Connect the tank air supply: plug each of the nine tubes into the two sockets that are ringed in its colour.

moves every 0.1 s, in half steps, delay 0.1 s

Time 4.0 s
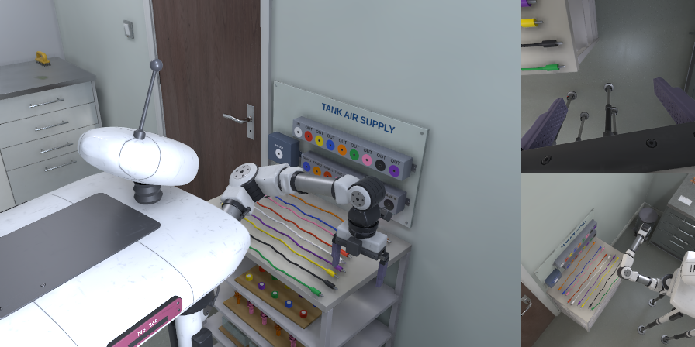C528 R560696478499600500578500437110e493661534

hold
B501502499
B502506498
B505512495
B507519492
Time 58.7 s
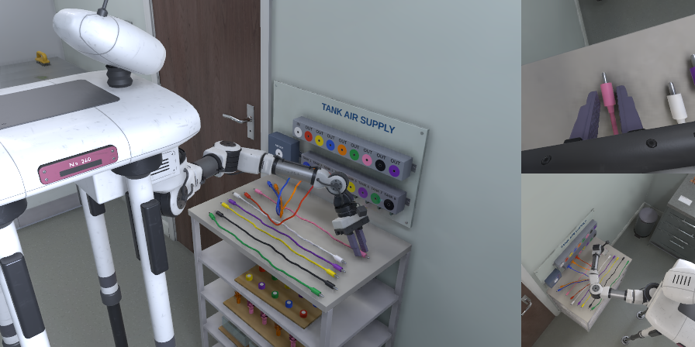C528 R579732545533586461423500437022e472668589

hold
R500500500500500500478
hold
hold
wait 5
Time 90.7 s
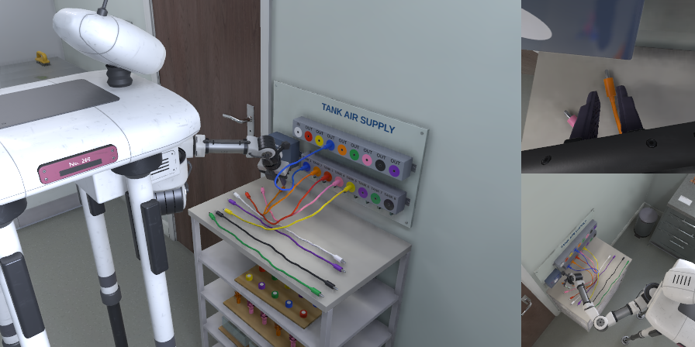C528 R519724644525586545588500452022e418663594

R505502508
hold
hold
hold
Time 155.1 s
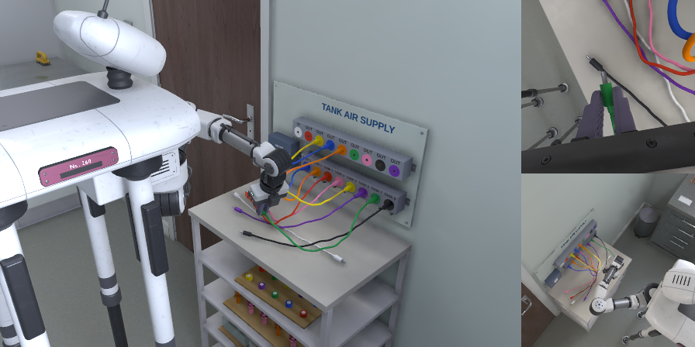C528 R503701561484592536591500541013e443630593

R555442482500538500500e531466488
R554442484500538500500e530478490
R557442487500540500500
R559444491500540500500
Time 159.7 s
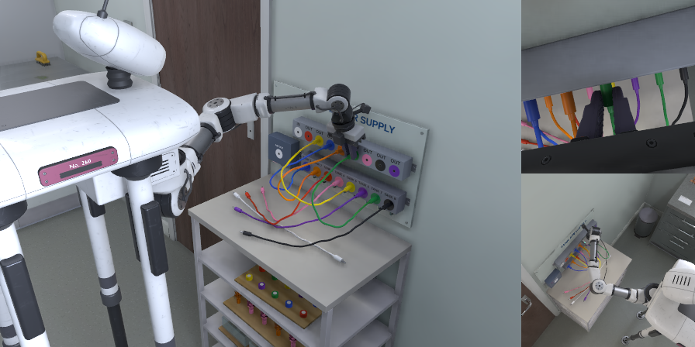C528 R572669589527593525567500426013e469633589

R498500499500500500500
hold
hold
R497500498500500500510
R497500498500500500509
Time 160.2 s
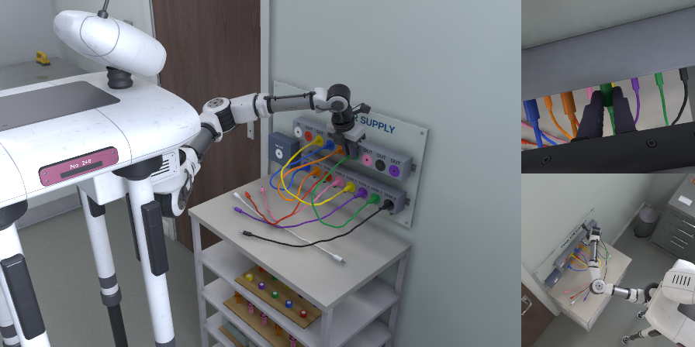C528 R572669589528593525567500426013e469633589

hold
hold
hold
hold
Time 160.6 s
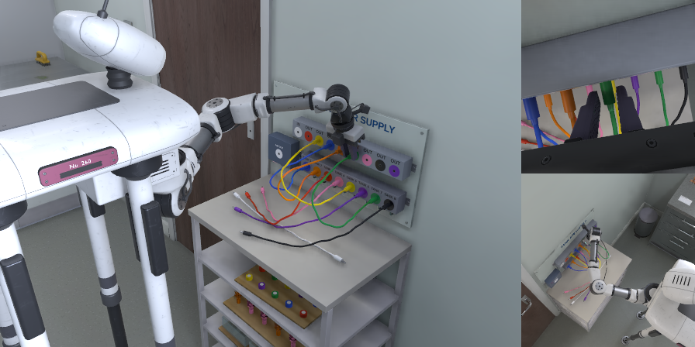C528 R572669589528593525567500426022e468633589

R498490496
R492472490
R475456480500494500500
R449452469500486500500
R427460458501478498500e454464503
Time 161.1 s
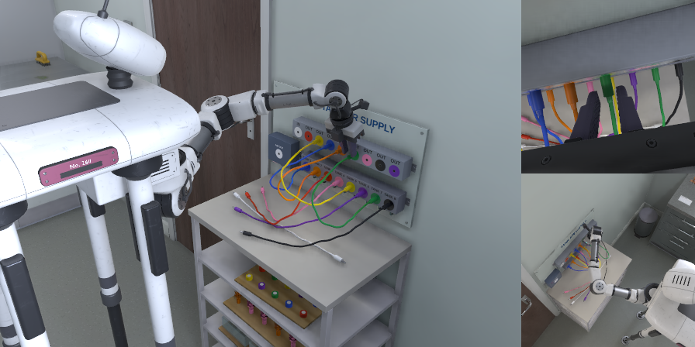C528 R568663586527593526569500428022e465629589

R412474452501468498500e444464504
R403488448503462499500e445468502
R398498448503460499500e446472500
R397504450503460499500e446476500
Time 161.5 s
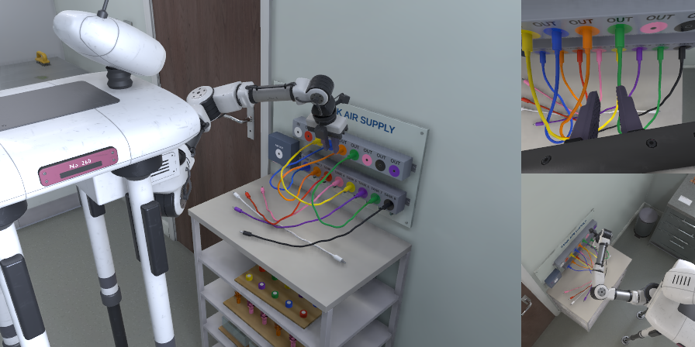C528 R549658575522592534584500446022e453622589

R397510454503460499500e449480500
R396522468503462499500e446486500
R397540485503460499500e440496503
R404556505503460499500e439508505
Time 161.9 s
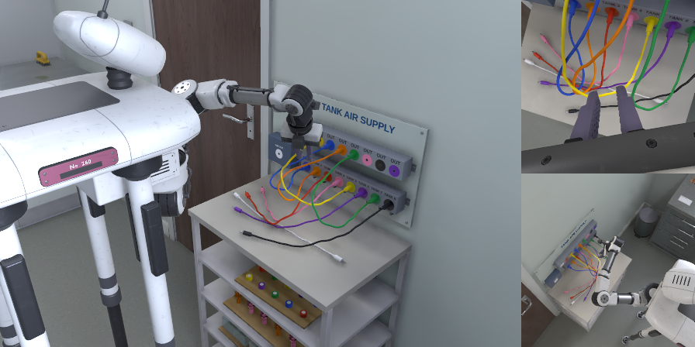C528 R530660568514590540595500468022e445619589

R412568522502460501500e442518507
R421574534502460501500e442522507
R427578540502460501500e448524506
R428578543503462499500e447526503
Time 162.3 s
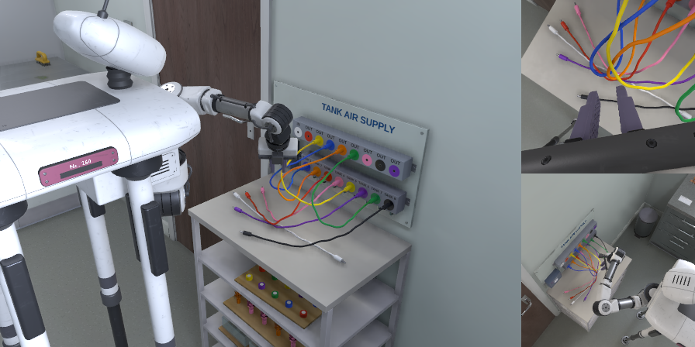C528 R511673571502589545600500497022e432622590

R428576543504462500500
R429576541503462502500
R429578541503460502500
R429578541503460502500e452530499
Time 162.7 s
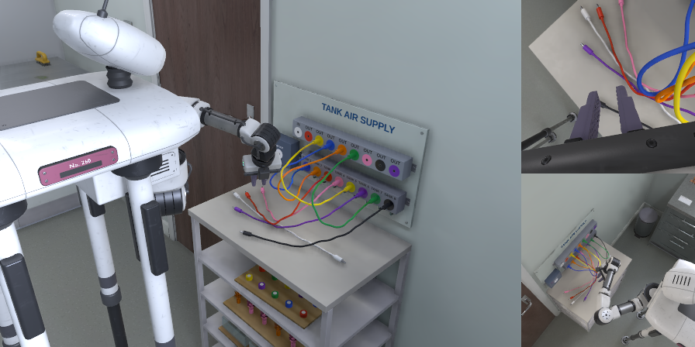C528 R496690580489588545597500525022e421628591

R429576541503462502500e455532496
R431574540503462502500e455532496
R433574541503462502500e458532496
R444570543503466502500e472534497
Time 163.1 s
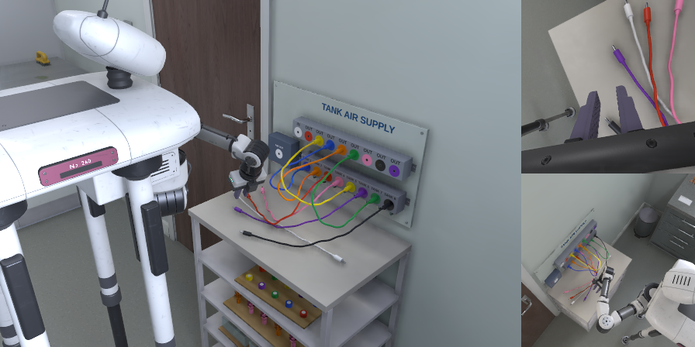C528 R481706589475587542586500551022e412635590

R462566547502468501500e483536501
R485554552502472501500
R507540551502478501500
R523526544502484501500
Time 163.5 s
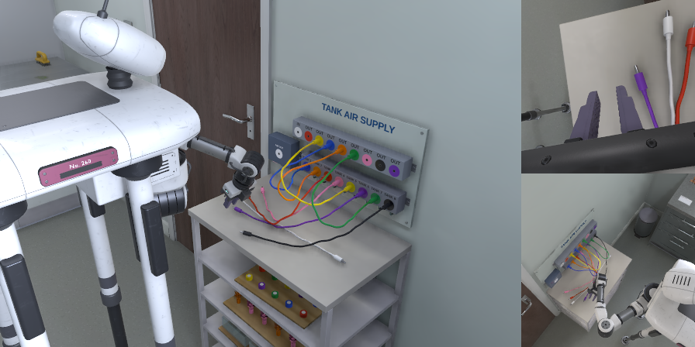C528 R473721600463586536570500572022e410644591

R530514535
R528508526500496500500
R523504521
R515502514
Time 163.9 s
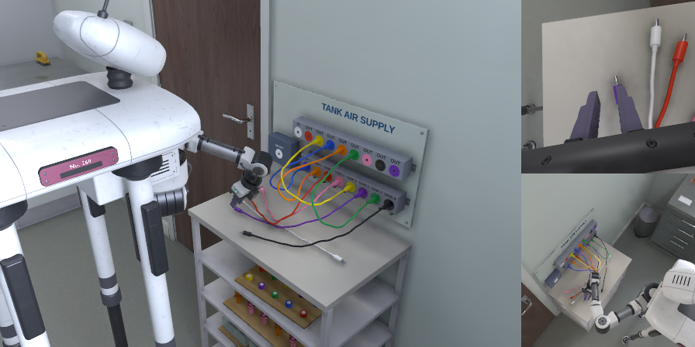C528 R478724607461586534565500576022e415647593

hold
hold
hold
hold
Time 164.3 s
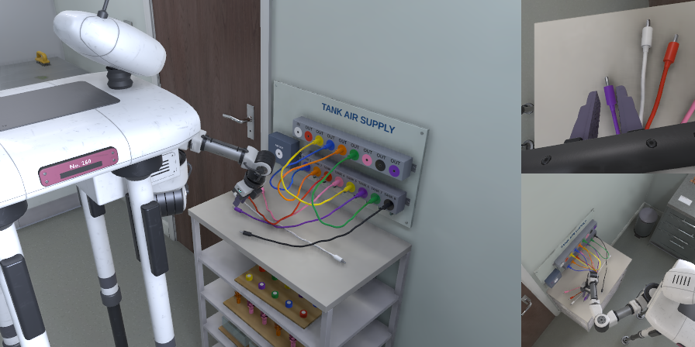C528 R480725608461586534565500576022e417648594

R500514500502500501500e506498501
R497526501502502501500
R499530502502502501500
R500528500
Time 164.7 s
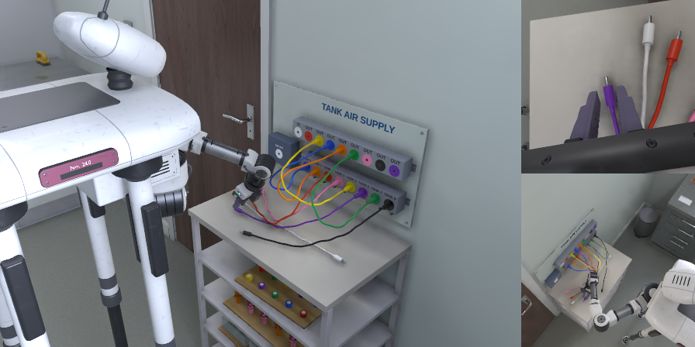C528 R480729608460585535566500575022e417649594

R500522500
R500516500
R500508500
hold
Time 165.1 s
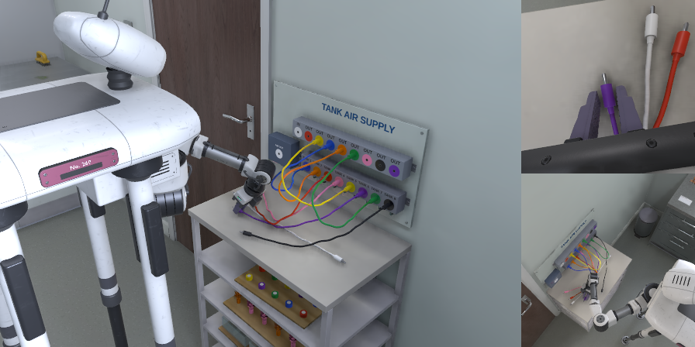C528 R480732608460585535566500575022e418651594

hold
R500500500500500500478
hold
hold
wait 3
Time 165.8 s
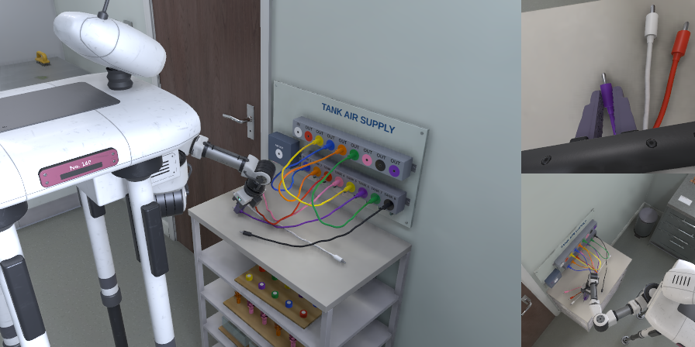C528 R480732608460585535566500575013e418651594

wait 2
R498490496
R495472490
R488466474
R481476451e484480495
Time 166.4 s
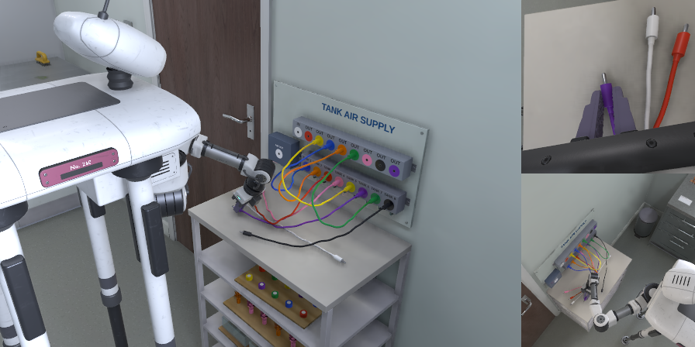C528 R479729607461585535566499575013e416649594

R484482434
R497480424e511488502
R520472416500504500500e538464507
R542460418500510500500e573436507
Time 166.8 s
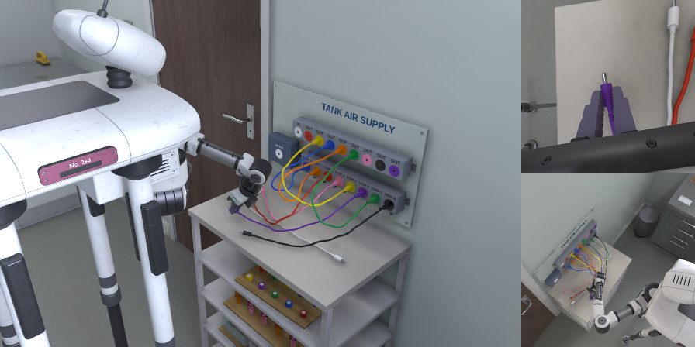C528 R477725595461585535566499575013e416647593

R561454422499518502500e590432505
R571450428497528501500e592450499
R576448432498534499500e584468497
R579446435498538499500e580476495
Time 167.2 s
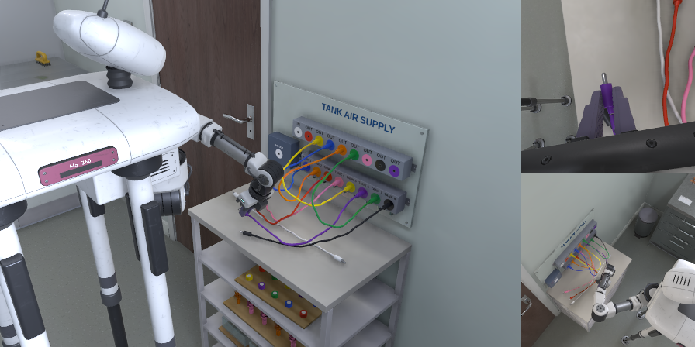C528 R490714577467585541577500563013e437633594

R578446437500540500500e583478490
R577448439500540500500e582476484
R578448437500538500500e579476482
R577446439500538500500e573474479
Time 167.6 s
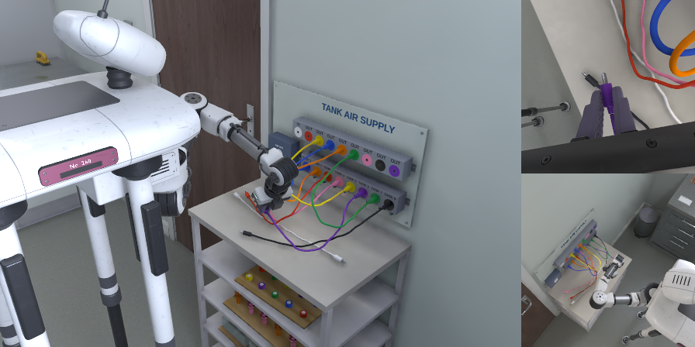C528 R506703563480585549592500539013e454628591

R577446439500540500500
R577448439498540499500
R577448439498538499500
R576446440500538500500e559476468
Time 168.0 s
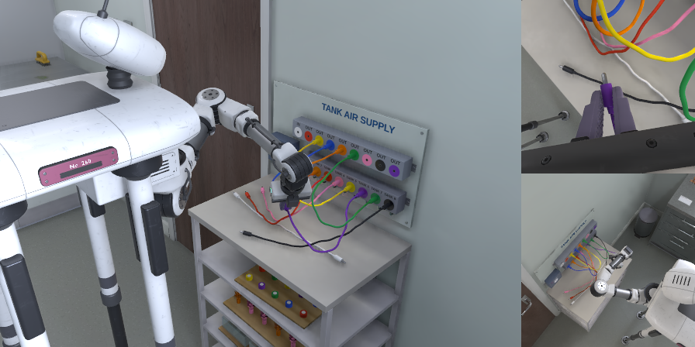C528 R522691550495585552599500511013e469624586

R578448444500540500500e556476466
R582450449500540500500e550480467
R589456460500540500500e545490471
R594464475500540500500e538496476
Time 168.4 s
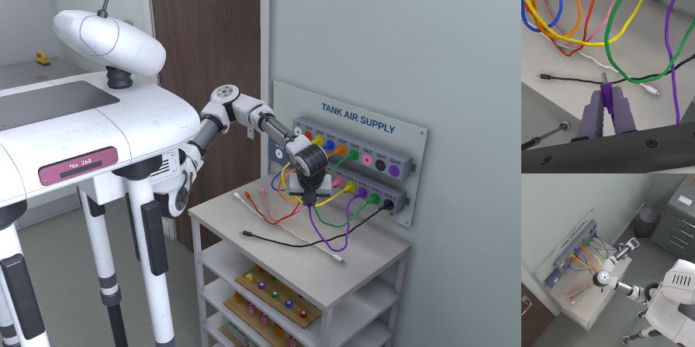C528 R539680539509585551598500482013e480620579

R601474495500540500500e531516488
R604482514500540500500e522526499
R605492528498540499500e515526502
R601494538499538497500e510520503
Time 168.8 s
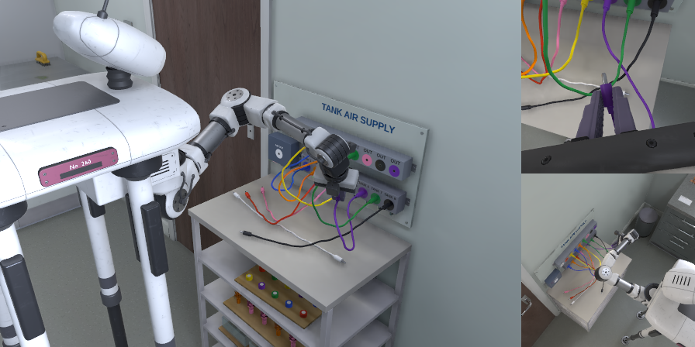C528 R558676538521586547591501458013e485623577

R595496541501536498500e508520502
R586494540501534498500e509518501
R574490540500530500500e503512502
R562484540500524500500
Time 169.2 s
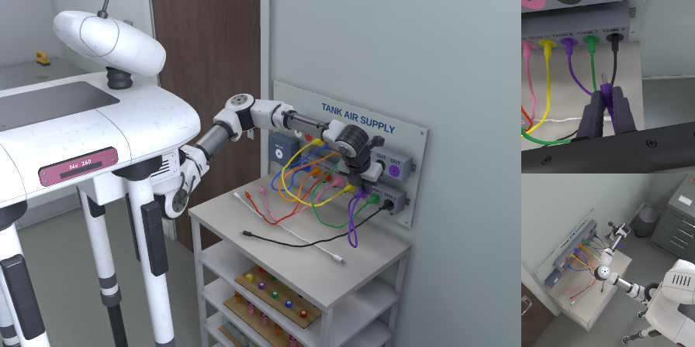C528 R580674546534586539574501433013e488627577

R548484536501516498500
R540484531499510497500
R529484525
R521486520
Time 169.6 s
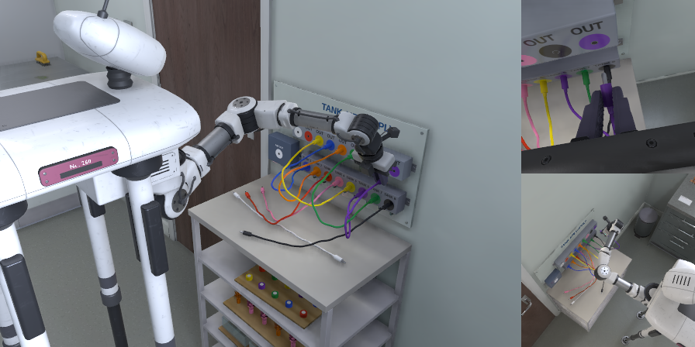C528 R590671553538586535567500426013e489628577

R512490512
R506496506
hold
hold
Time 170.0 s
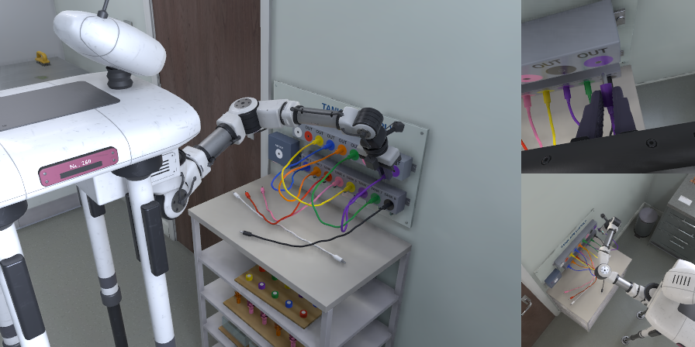C528 R593669555539586534567500425013e490628576

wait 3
R502502508499500502500
R507502516498502503500
R508502514
R508500507
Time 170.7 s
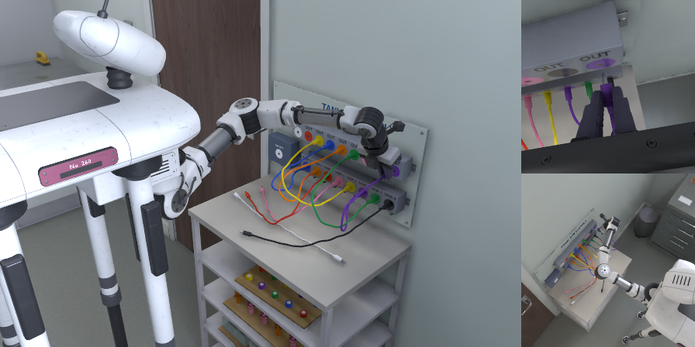C528 R594669558537586533566500425013e490629576

R508500507
R509500508
R512500512e505496496
R515500514501500498500
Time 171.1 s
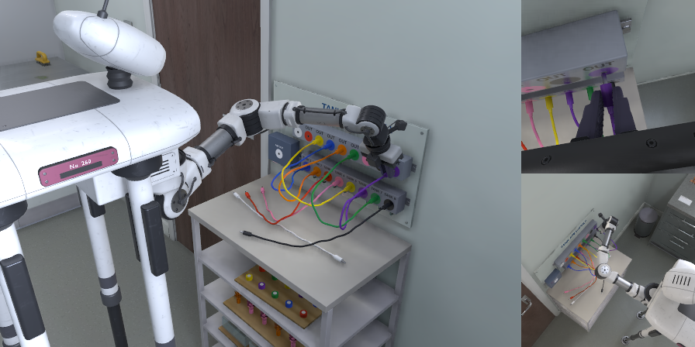C528 R595669559537586533566500425013e491630576

R518500516502500497500
R519502519505500496500
R519500519
R519500519503500495500
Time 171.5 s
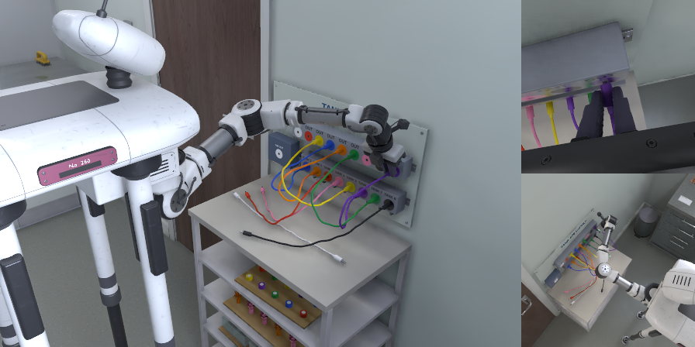C528 R598669561538586534566501425013e493630574

R518500516
R519500519
hold
R517500518
R513500513503500495500
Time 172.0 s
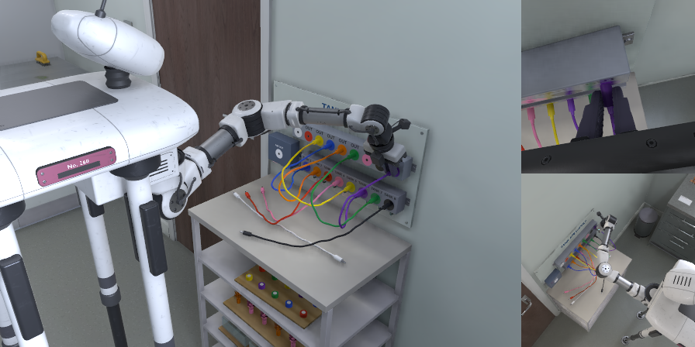C528 R598669561537586534566501425013e493630574

R508500507500500496500
R502500501498500499500
R498500499
R497500498
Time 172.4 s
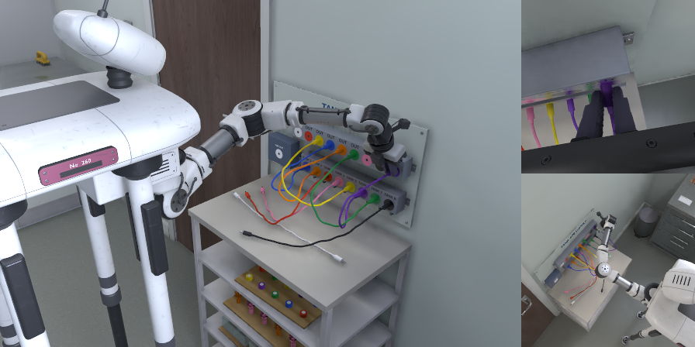C528 R598669561537587534566501425013e493630575

R497500498499500502500
hold
hold
R497500498500500500510
R497500498500500500509
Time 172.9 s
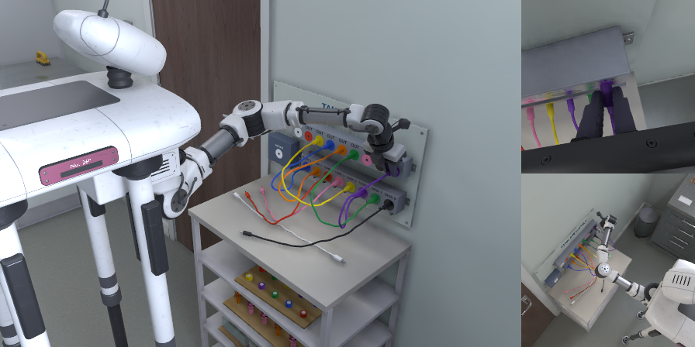C528 R598669561537587533566501425013e492630575

hold
hold
R498498499
R491482492e495484497
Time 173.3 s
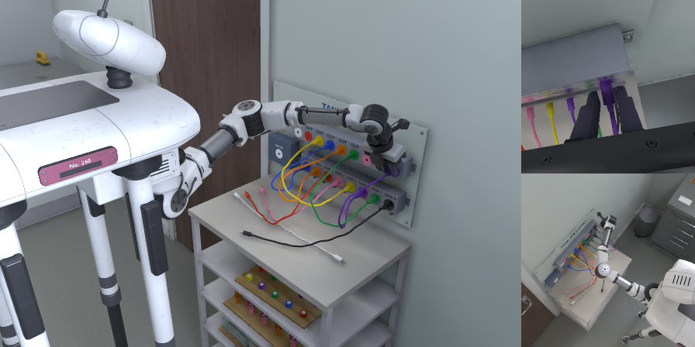C528 R597669561537586533566501425022e492630575

R480466483499498502500e490474497
R456456471499490502500e482466499
R433458460499480502500e478462501
R417470455499470502500e476464502
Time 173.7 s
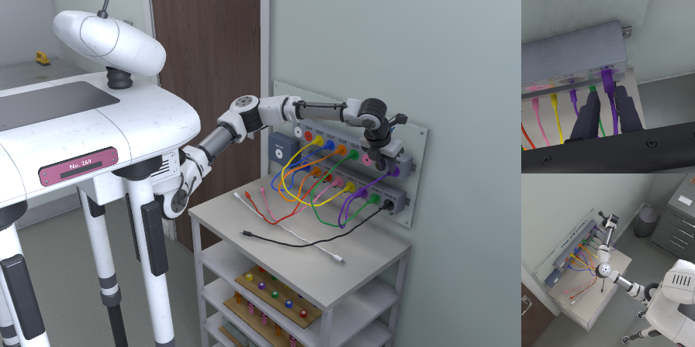C528 R593663557536587534568501427022e490625574

R410484452498462503500e479468499
R407496453498460503500e482474499
R404502454496460502500e484478500
R402506457496460502500e483482501
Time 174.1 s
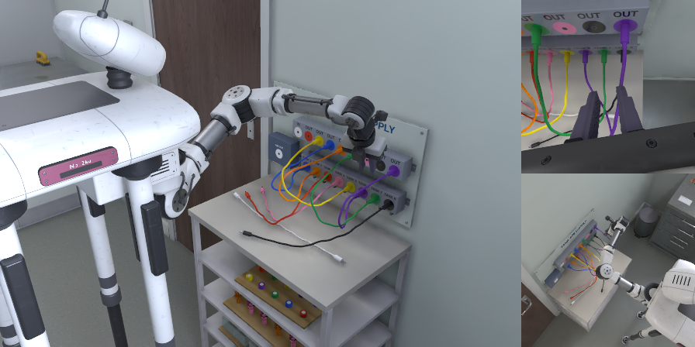C528 R574659548525588541584501446022e485618575

R402512462498458503500e485486502
R402524476498458503500e479492508
R403536491496460502500e471500517
R408550510496460502500e463510527
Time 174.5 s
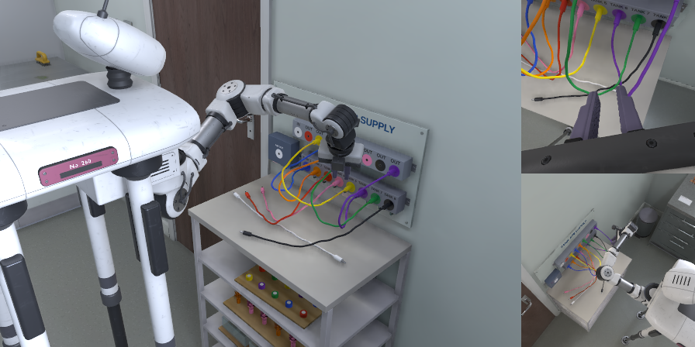C528 R551662540510588546597501476022e479615577

R415560526495460504500e460518532
R423566535495458504500
R429568541495458501500
R430570542497460501500
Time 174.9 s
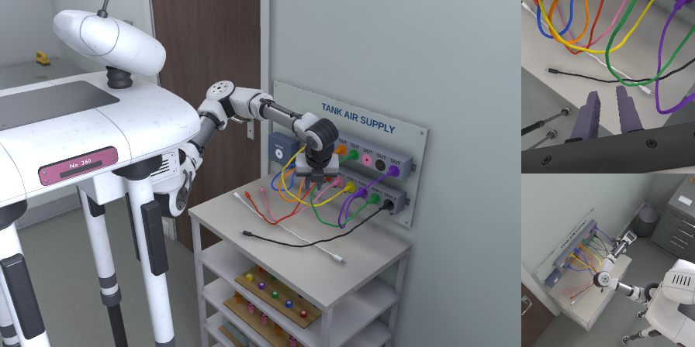C528 R535673545497590544600502501022e473618582

R430568542497462501500
R430568542497460501500e441526528
R430568542496460500500e438530526
R430568542496460500500e435526522
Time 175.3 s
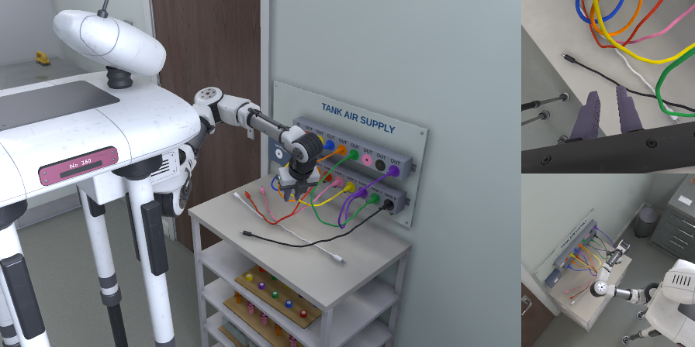C528 R519689555483591539594503534022e458627590

R432568543496462500500e433498511
R432566543497462501500e435496507
R431564540497462501500e433512511
R438564537497464498500e434528512
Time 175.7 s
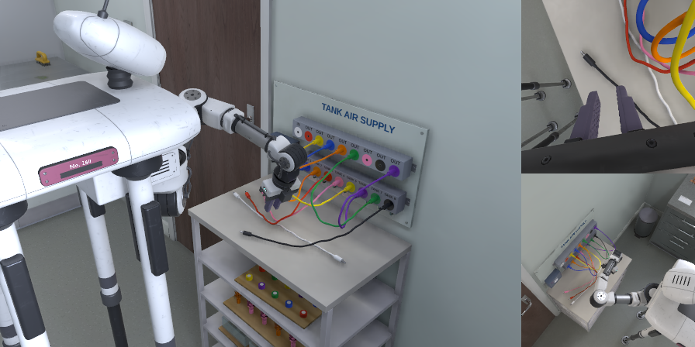C528 R506702562475591532583504556022e447627592

R444560534497466498500e438530509
R450554528498472499500e449528507
R459550525498478499500e457526505
R471544517498486499500
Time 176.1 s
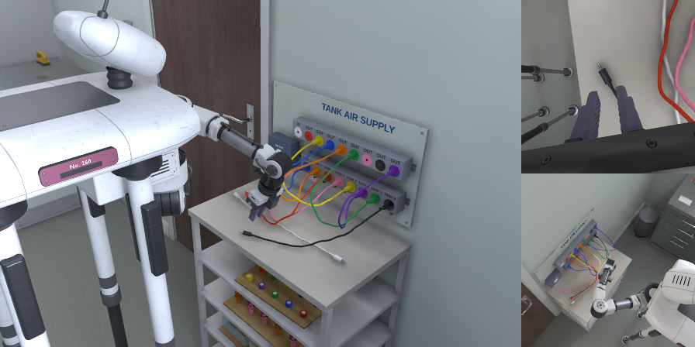C528 R494715569469592522567504575022e434633594

R480540514500492500500
R489532507
R496524502
R500514500
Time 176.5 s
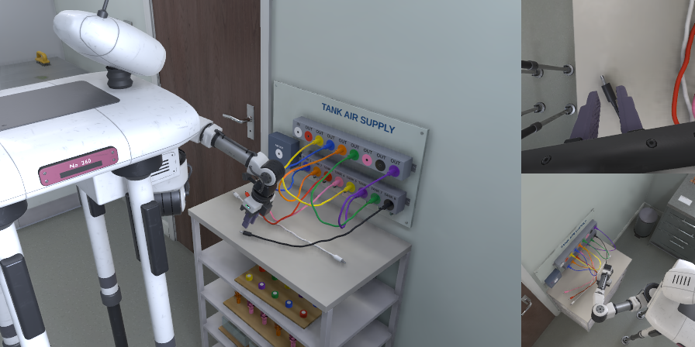C528 R489723572467592520561505579022e430638595

hold
hold
hold
R499512502501500503500
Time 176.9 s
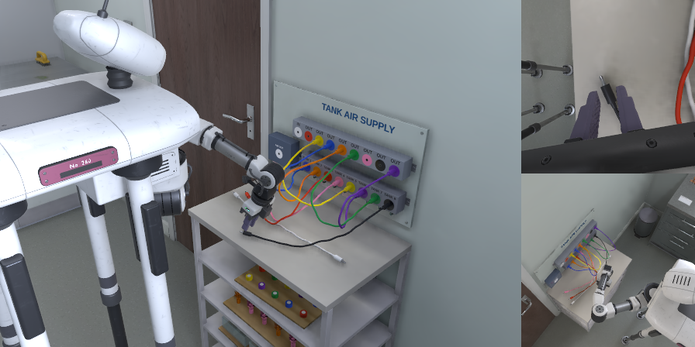C528 R489725572467592520561505579022e430639595

R497524501504500505500e505550508
R497528501504500505500e498580508
R498526499502500504500e495576509
R499520502e496548502
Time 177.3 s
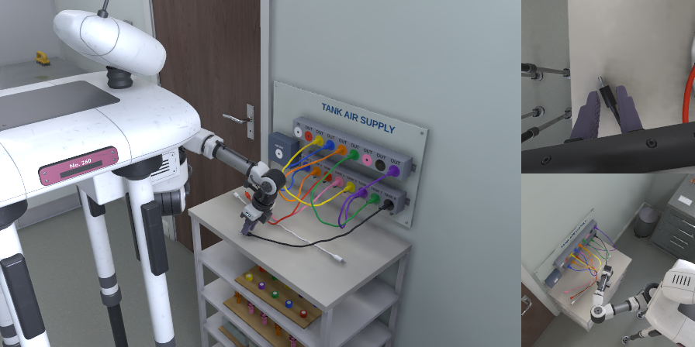C528 R488730572465591521561505579022e431648596

R499516502e500518500
Re500502500
hold
hold
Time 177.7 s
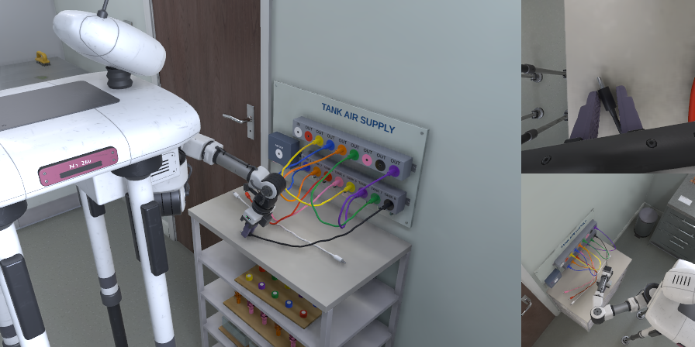C528 R488732573464591522561505579022e430654596

hold
R500502500500500500478
hold
hold
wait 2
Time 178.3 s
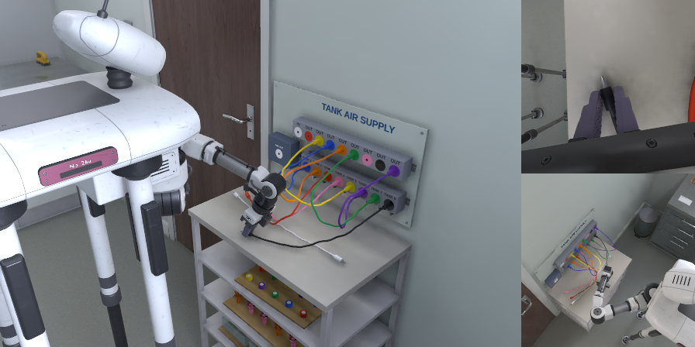C528 R488732573464591522561505579014e430654596

hold
R501498498
R508484491e498532499
R518464483500502500500e504560498
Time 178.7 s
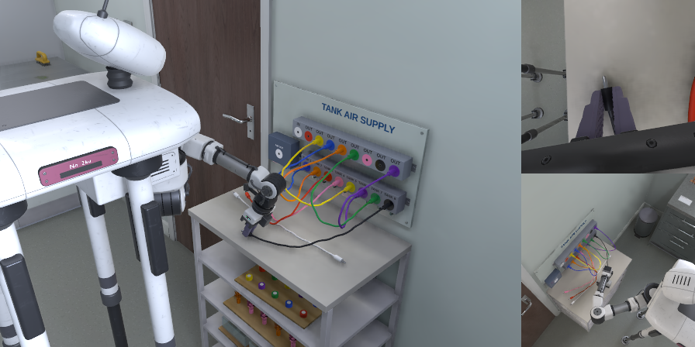C528 R488732573464591522561505579013e430654596

R529448468500510500500e524554498
R538436455500518500500e548528501
R546430446500528500500e572466504
R549430438501536498500
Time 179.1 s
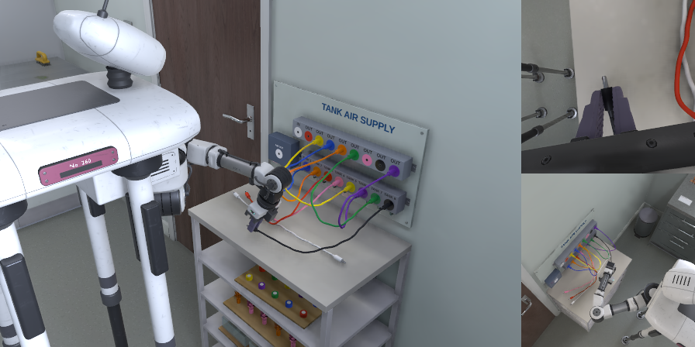C528 R494722566466591524566505575013e435663596

R551428435501540498500e590370491
R551430435500540500500e586336477
R551428435500540500500e577344462
R549430434498540499500e565402462
